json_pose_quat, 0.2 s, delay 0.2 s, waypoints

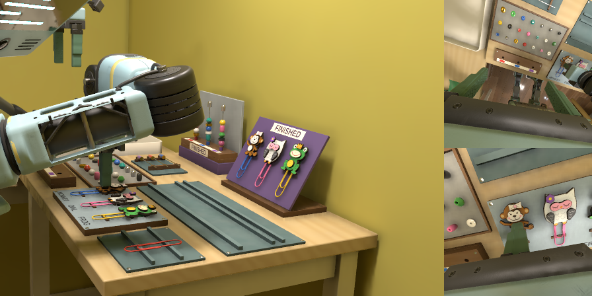R 424 -42 28, 1 0 -100, -11 -99 0, 0. L 426 193 264, 0 0 -100, 0 -100 0, 110. Base. Camera -38 -1115 346, 57 80 -20, 82 -57 5
{"right": {"position": [0.424, -0.042, 0.028], "rotation": [0.002, -0.999, 0.053, -0.003], "gripper": 0.000}, "left": {"position": [0.426, 0.193, 0.264], "rotation": [0.000, 1.000, 0.001, 0.000], "gripper": 0.110}, "base": [0.000, 0.000, 0.000]}

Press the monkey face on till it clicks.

{"right": {"position": [0.454, -0.046, 0.030], "rotation": [0.002, -0.999, 0.055, -0.003]}, "left": {"position": [0.425, 0.193, 0.264]}}
